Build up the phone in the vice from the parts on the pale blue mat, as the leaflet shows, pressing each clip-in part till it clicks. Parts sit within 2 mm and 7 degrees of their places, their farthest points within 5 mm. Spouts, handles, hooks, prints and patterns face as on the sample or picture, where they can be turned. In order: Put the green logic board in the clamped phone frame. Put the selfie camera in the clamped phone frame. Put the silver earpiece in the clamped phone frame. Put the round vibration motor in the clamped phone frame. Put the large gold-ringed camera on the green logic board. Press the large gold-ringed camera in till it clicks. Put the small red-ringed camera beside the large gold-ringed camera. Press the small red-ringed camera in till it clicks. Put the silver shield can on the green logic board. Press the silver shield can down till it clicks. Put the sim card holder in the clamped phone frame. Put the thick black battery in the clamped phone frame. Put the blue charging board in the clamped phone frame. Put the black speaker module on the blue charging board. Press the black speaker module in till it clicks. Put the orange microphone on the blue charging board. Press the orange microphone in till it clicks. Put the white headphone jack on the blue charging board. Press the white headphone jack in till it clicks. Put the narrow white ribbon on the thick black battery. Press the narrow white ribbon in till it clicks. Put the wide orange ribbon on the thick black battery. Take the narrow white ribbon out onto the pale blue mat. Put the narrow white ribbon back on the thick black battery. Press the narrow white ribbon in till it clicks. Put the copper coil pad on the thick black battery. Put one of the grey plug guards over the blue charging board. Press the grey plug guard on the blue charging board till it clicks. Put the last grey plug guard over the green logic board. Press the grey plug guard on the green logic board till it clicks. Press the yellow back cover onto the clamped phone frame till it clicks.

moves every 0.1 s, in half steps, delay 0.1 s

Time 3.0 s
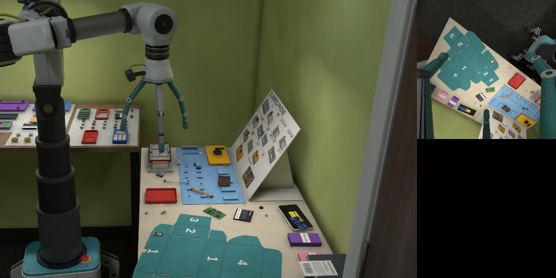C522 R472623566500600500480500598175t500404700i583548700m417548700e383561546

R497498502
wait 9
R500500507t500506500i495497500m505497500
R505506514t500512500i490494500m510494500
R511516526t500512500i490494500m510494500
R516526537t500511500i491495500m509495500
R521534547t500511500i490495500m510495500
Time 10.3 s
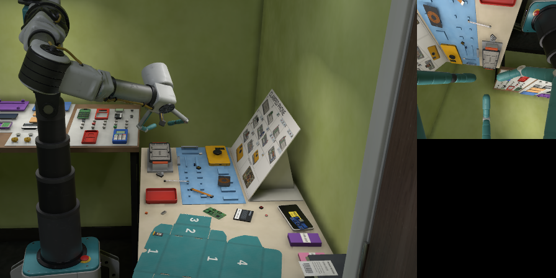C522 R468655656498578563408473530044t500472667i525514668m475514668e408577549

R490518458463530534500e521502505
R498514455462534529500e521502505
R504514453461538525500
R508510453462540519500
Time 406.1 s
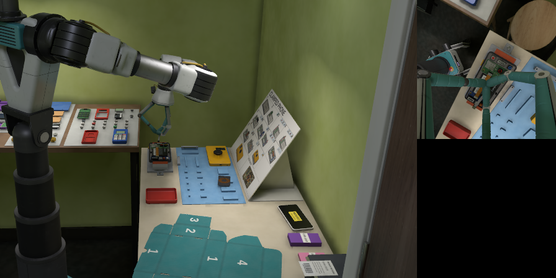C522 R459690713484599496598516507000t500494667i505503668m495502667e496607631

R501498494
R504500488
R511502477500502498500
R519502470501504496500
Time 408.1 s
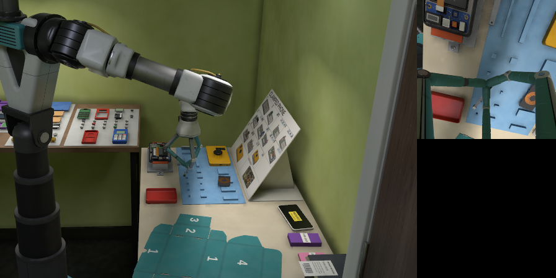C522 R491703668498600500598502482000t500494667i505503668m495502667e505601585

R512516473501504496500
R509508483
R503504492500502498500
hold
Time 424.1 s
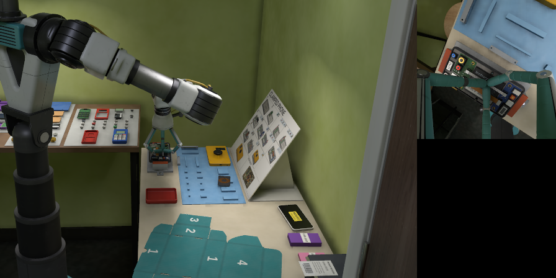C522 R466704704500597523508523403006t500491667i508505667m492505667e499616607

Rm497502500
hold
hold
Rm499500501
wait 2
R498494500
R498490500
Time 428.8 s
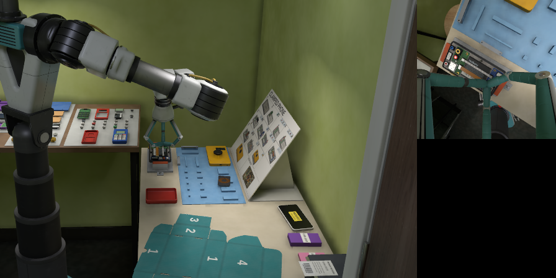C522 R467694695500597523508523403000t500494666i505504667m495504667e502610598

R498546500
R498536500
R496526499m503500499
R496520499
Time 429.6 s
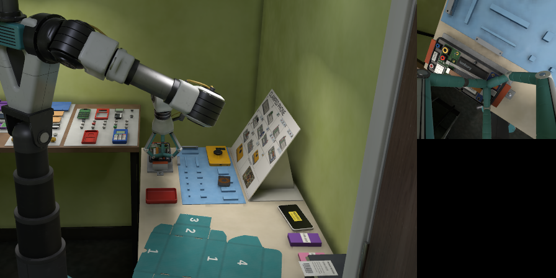C522 R467704695500597523508523403000t500494665i505503665m495503665e501614598

R498532498t500506497i493497498m507497498
R500532498t500515490i482491490m518491490
Rt500523483i473485481m527485481
R500530498t500523483i472484480m528485479
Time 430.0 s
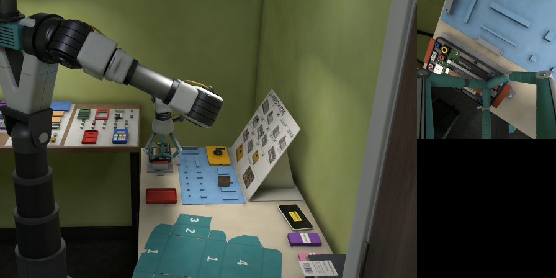C522 R467705695499597523508523403000t500497663i505503663m496502663e500614599

Rt500522485
Rt500522485i472484481m529484480
hold
R500534498
R500538498
R500540498
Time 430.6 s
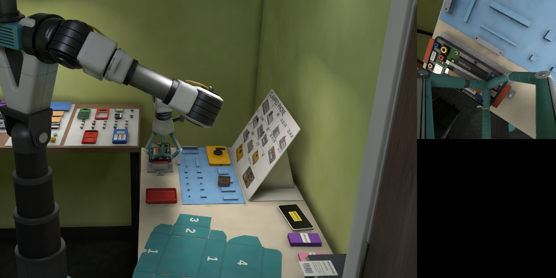C522 R467705695498597522508522403000t500497662i504503663m496502663e500614599

R500542498
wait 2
R500544498
R500546498
hold
R500548498
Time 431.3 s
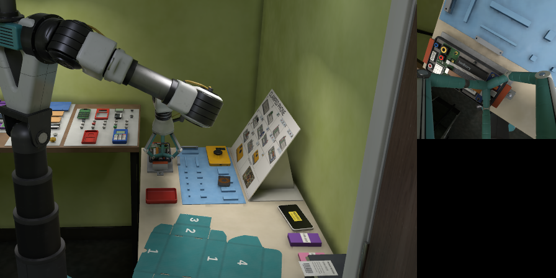C522 R467705695498597522508522403000t500497662i505503663m496502663e500614599

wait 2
R500538498
R500526498
R500506498
R500486498e507484491
R498466498t500523484m529484479
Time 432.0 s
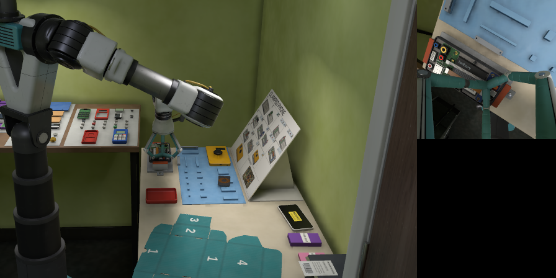C522 R467705695498598522508522403000t500497663i504502664m496502664e501614599

R498446500i471484478
R496436497
R496438499
R496458497
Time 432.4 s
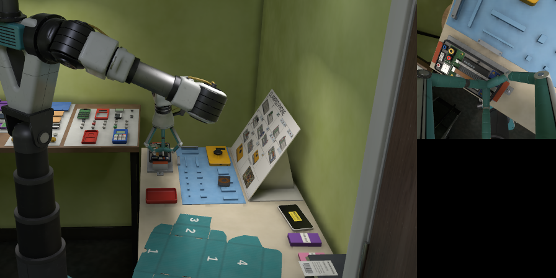C522 R467696695500597523508523403000t500497664i504502665m496502665e503609598

hold
hold
Rt500522483i472484479
R498494500t500518487i477487484m524487483
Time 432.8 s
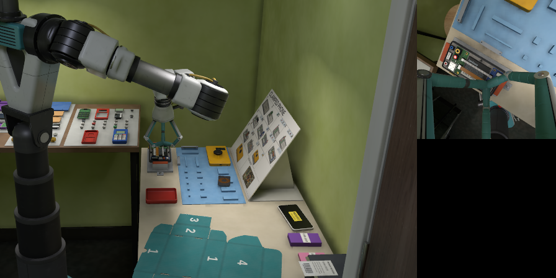C522 R467692694500597523508523403000t500497664i504502665m496502665e503608598

R498486500t500514491i481490489m519490489
R498480500t500509494i487494493m514494493
R496484499t500505497i492497497m509497497
Rt500500499i498500500m503501500
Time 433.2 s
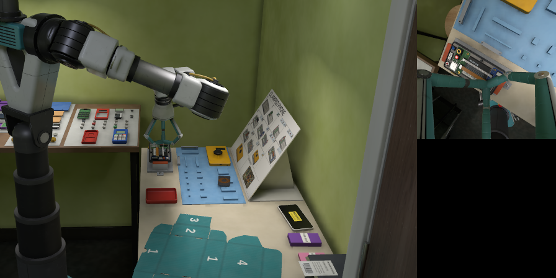C522 R467690694500597523508523403000t500496665i504503666m496502666e503607598

R496496499t500499500i499501501m501501501
Rm501501500
hold
R498500502
R497504508
R495510518
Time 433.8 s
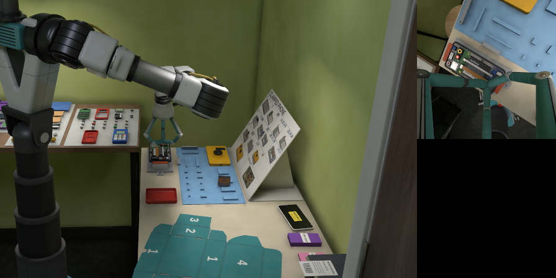C522 R467690695500597523508523403000t500494666i505504667m495504668e503608598

R495518534
R495526550t500501499m503500499
R492534564
R490540569t500502500
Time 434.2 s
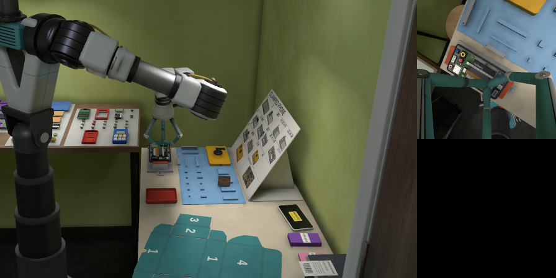C522 R467694701500597523508523403000t500494666i505504667m495504668e501611606

R490538567t500503499i497499498m504499498
R491532557t500504498i495498497m505498497
R494522542t500501500i498499500m503499499
R496516526t500501500i498499500
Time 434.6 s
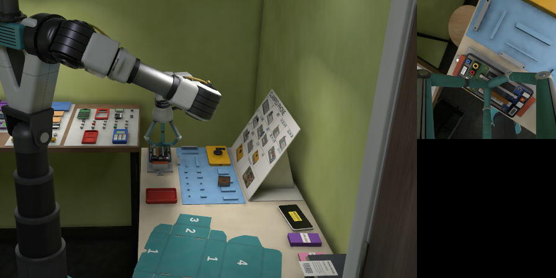C522 R466701713499597522508522403000t500496665i505504667m495504667e498616615

R498516512m502499499
R497520504i498499499
R496524499
R496524499
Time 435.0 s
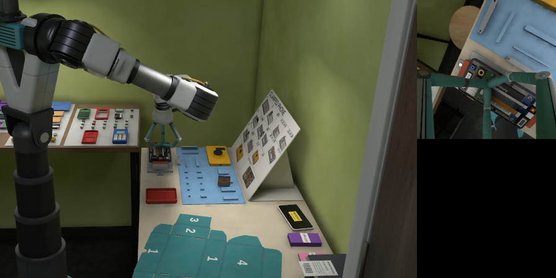C522 R466704715500597523508523403000t500495666i505504667m495504667e497617617

R498526500
R498526500
R498526500t500502500
R498522500
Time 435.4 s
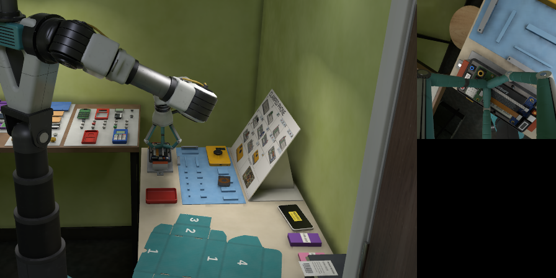C522 R466705715500597523508523403000t500495666i505504664m495504664e496618617

R498512500t500508496i490496498m510495498
R498500500t500517489i480489489m520489489
R498484500t500524481i471484479m529484479
R498466498t500522483i472484479
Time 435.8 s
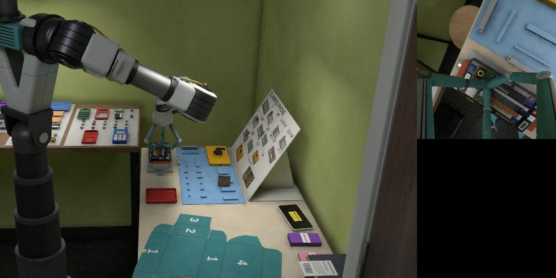C522 R466704715500597523508523403000t500498664i504504665m495504665e496617617

R496440497t500522483i472483478m529483478
R496428497
R496430499
R496446499m529483477
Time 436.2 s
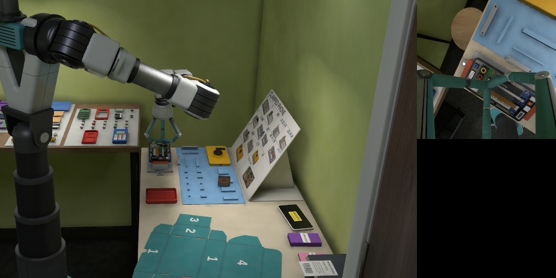C522 R466695715500597523508523403000t500498665i504503665m496503665e499613617

R496468499i471483478
Rt500520485i474485481m526485481
Rt500515489i479488486m522488486
Rt500511492i484491490m517491490
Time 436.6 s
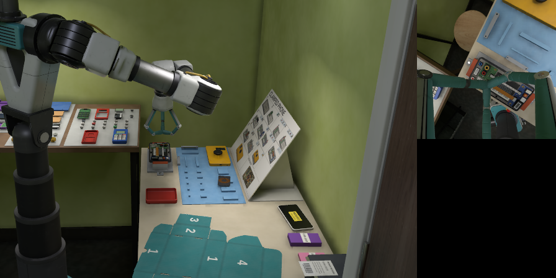C522 R465690715500597523508523403000t500497665i504503665m496503665e499612617

Rt500506495i489495495m511495494
Rt500504498i492497498m509497498
Rt500493511i504504513m497504513
Rt500457531i533521532m467521532
Rt500429532i561536533m439536532
Rt500427517i569540516m430540516
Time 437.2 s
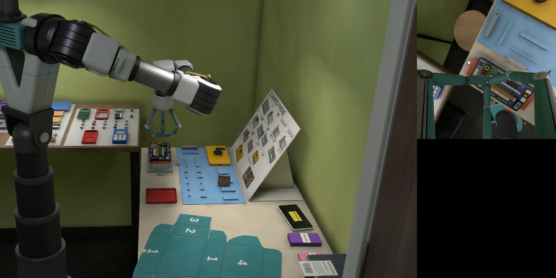C522 R466690715500597523508523403051t500466692i526517693m475517693e499612617

Ri544525501
Ri520510496m481510496
Rt500492499i505502498
Ri501500499
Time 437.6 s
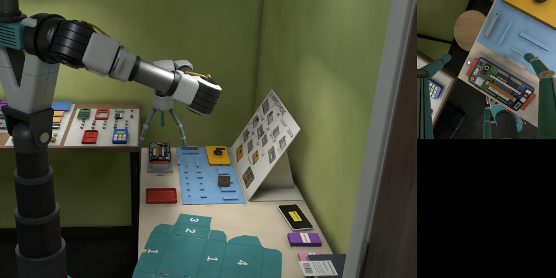C522 R465690715500597523508523403175t500408700i584550700m417549700e499612617

R500498498t500504500i497497500m503498500
R507498493t500512500i492494500m508495500
R515498484498504500500t500512500i491494500m509494500
R524500473496516499500t500512500i491495500m509494500
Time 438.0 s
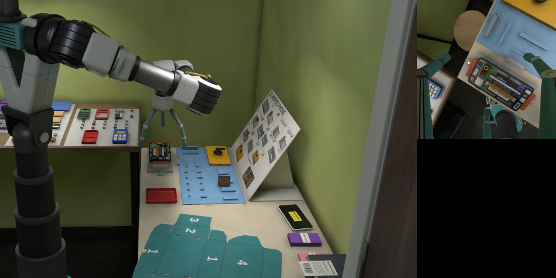C522 R466690715500597523508523403164t500414700i577545700m423546700e500611615

R533500467494528501500t500512500i491495500m509494500
R540500464492536501500t500512500i491495500m509494500
R542500462490540500500t500512500i491495500m509494500
R542500462490542500500t500512500i491495500m509495500
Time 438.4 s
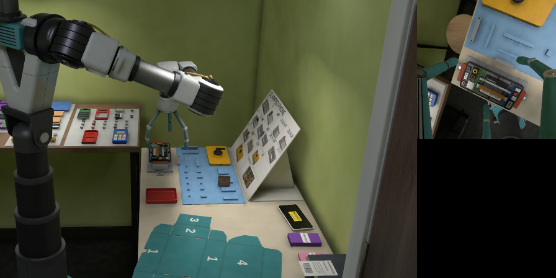C522 R473690709503598519491519402135t500429700i566538700m435538700e501611611

R542500462490542502500t500512500i491495500m509495500
R542500462491542503500t500512500i491494500m510495500
R542500462491542503500t500512500i491494500m510494500
R542500462493542503500t500512500i491494500m510494500
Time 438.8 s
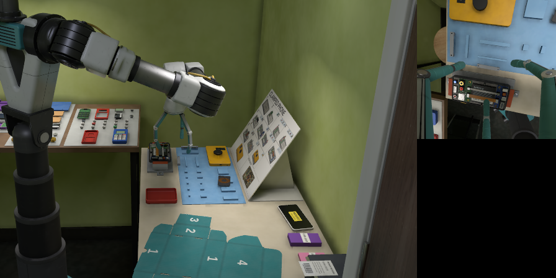C522 R481691701505599512465513407106t500446700i554531700m447531700e502610607

R542500462493542503500t500512500i490495500m510494500
R542500462493542503500t500512500i490495500m510494500
R542500462493542503500t500505500i490494500m510494500
R542500462495542505500t500504500i490494500m510494500
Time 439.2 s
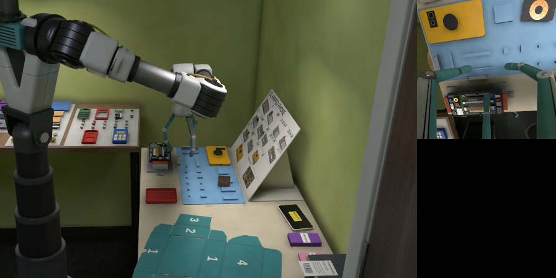C522 R490691694505600506442508419075t500462700i541524700m460523700e503609602

R542500460497542506500t500504499i497498499m503498499
R544500460497542504500t500518497i482490496m518490496e505488464
R542500460497542504500t500499500i497498500m502499500e505486468
R542500462497542504500t500495501i499500501m499500501
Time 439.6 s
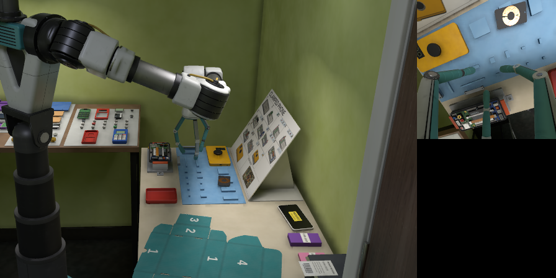C522 R498692687503600503422505437045t500474698i527515698m474515698e504607596

R542500460497542504500t500491502i506503502m493504502
R542500460498542502500
R542500460498542502500t500499500
R544500460500542502500
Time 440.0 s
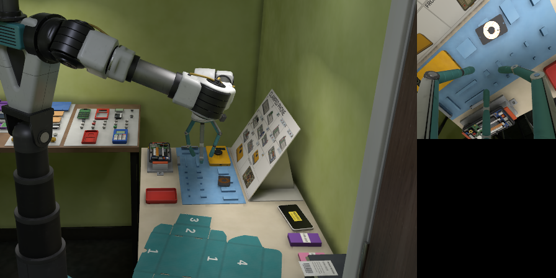C522 R506692679502600501408502460059t500464700i531518700m469518700e504605590

R542502460500542502500
R542502460500542502500
R542502460500542502500
R542502462500542500500
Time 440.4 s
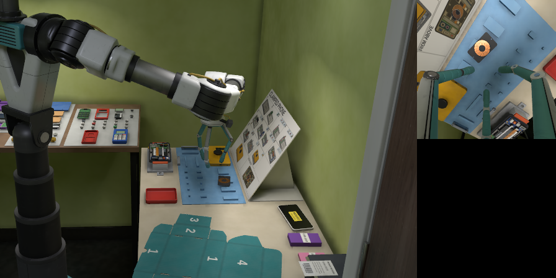C522 R514693672500600500401500485060t500464700i531518700m468518700e504603584

R538504463500538500500
R528508472500524500500
R517510482500512500500
hold
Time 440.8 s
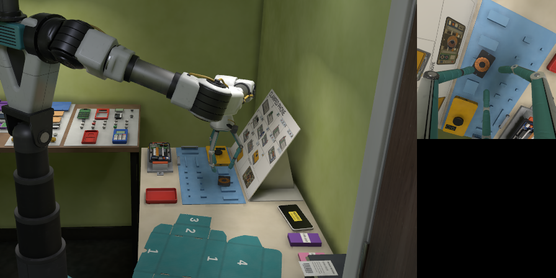C522 R521695666500600501400500505060t500464700i531518700m468518700e504603580

hold
hold
R496504499
R498510500
R498522500
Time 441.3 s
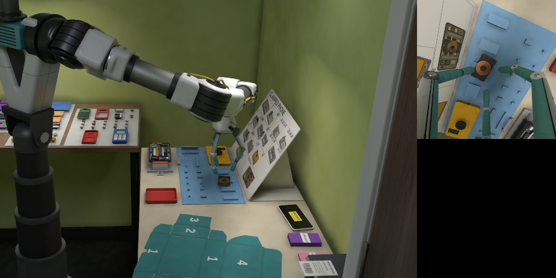C522 R521696666500600500400500507060t500464700i531518700m468518700e503603580

R498530500
R496530499
R496522499
hold
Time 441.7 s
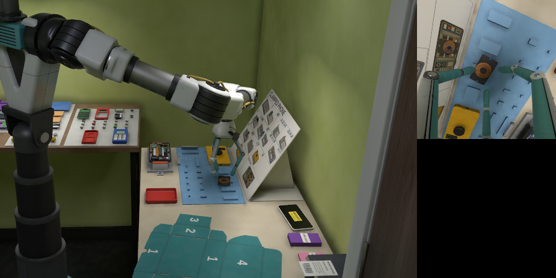C522 R522701666500600500400500507060t500464700i531518700m468518700e503605581

hold
hold
R498500500
R500504502
R502510502
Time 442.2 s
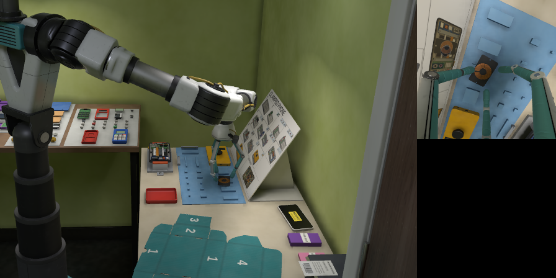C522 R522702666500600500400500506060t500464700i531518700m468518700e503606582

R502514502
R500512500500502500500
R498508498
hold
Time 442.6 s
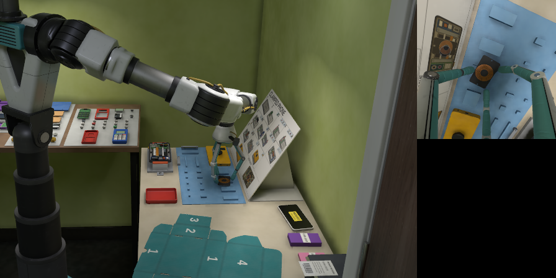C522 R522705666500600500400500507060t500464700i531518700m468518700e503607582

R498500500
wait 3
R496502499
R496504499
hold
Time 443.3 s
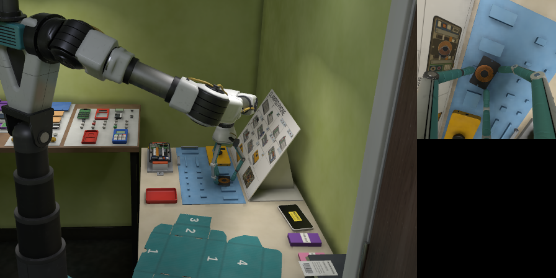C522 R522705666500600500400500507059t500464699i531518700m469518700e503607583

hold
Rt500505501i495497500m505497500
Rt500511501i490495500m510494500
Rt500503500i495498499m505497499
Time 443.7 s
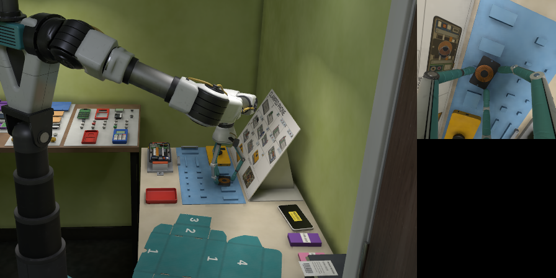C522 R523705666501600501400501508051t500466700i527515700m473515700e503607582

Rt500510498i491495498m509495498
Rt500511497i491494497m508495497
Rm507496498
hold
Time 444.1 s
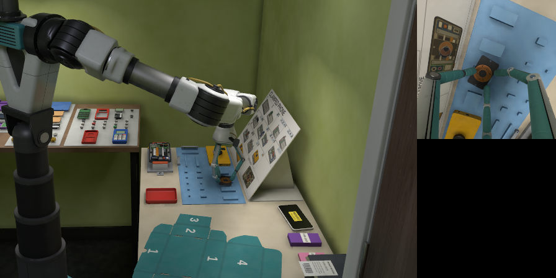C522 R523705666501600500400501507040t500468699i520514698m480513698e503607583

Rt500509499
hold
hold
R494492499
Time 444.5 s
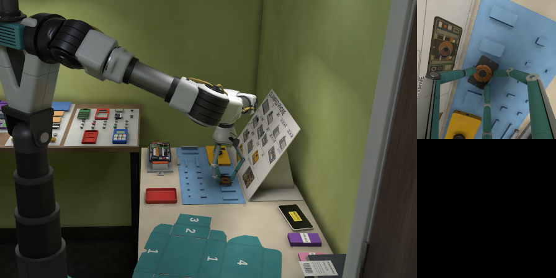C522 R523705666501600500400501507039t500468699i519514698m481513698e503607583

R492482501500498500500
R487464504500486500500
R480450509500472500500
R467452517500460500500
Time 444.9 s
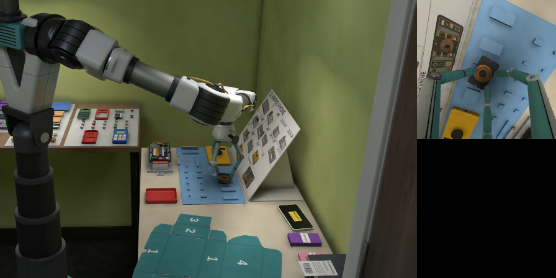C522 R521701667501600500400501500039t500469699i519514698m481514698e503605582

R452464525500456500500
R443476532500454500500
R440482534498454500500
R440486534498454500500
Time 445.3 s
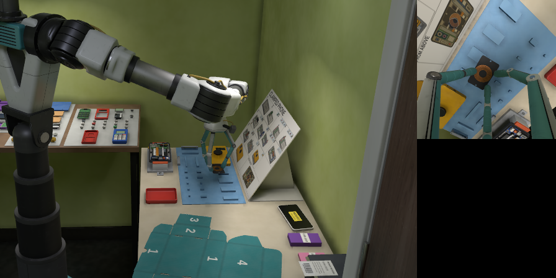C522 R512696672501600500404501472039t500469699i519514698m481514698e504605585

R438488533500454500500
R438488533500454502500
R438488533500454500500
R438490533500454500500
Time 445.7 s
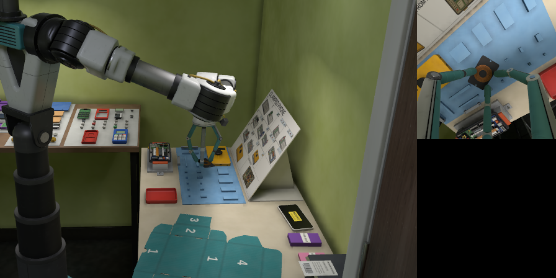C522 R502694678500600500416500446039t500469699i519514698m481514698e503606590

R438488533500454500500
R438488533500454500500
R438488533500454500500
R439490531500454500500
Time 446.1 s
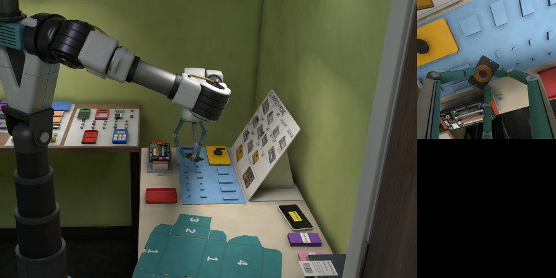C522 R491692684500600500435500424039t500469699i519514698m481514698e503608597

R438488533500454500500e500498538
R440488534500454500500e498500540
R438488533500454500500
R438488533500454500500
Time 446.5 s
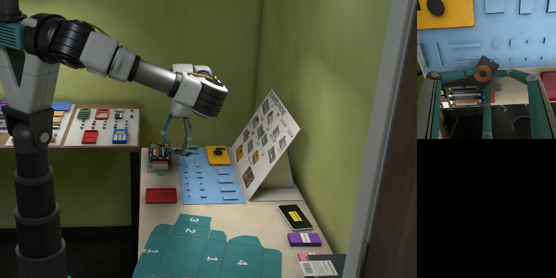C522 R481691690500600500460500408039t500469699i519514698m481514698e502609605

R438488533500454500500
R438490533500454500500
R441496532500454500500
R443506530500454500500
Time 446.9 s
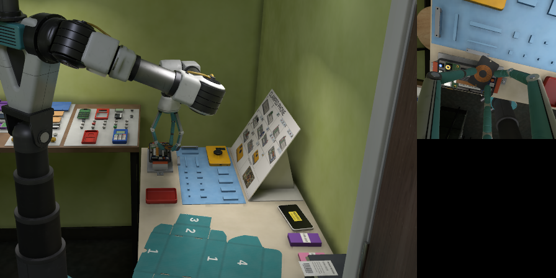C522 R470690696500600500488500401039t500469699i519514698m481514698e501610613

R447516526500458500500
R463524519500470500500
R480524509500484500500
R491516503
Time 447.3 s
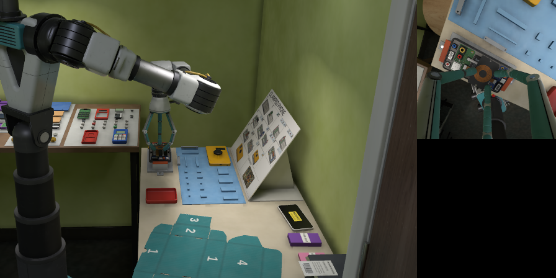C522 R463693700500600500508500400039t500469699i519514698m481514698e498612619

R498506500502498500500
R498500500
hold
hold
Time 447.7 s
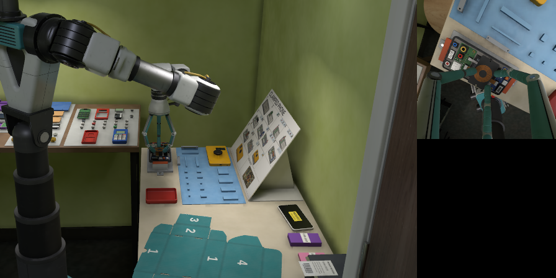C522 R463694700500600501509501400039t500469699i519514698m481514698e498613619

R501498496509498505500
R503498492517496509500
R503498490
R501496496510498503500
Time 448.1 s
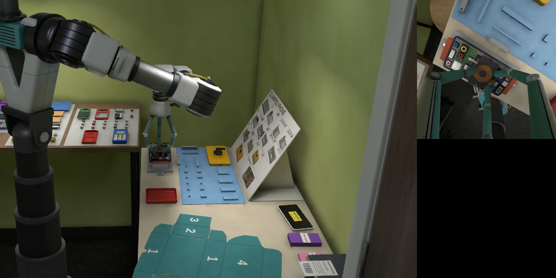C522 R463694700496600507511508401039t500469699i519514698m481514698e500613613

hold
hold
R496498499
hold
R496500499498502500500
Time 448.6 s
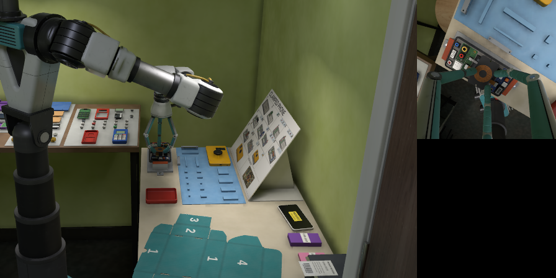C522 R463694700496599509511509401039t500469699i519514698m481514698e500613612

R496500499496502499500
R496500501494502497500
R498500502494502497500
hold
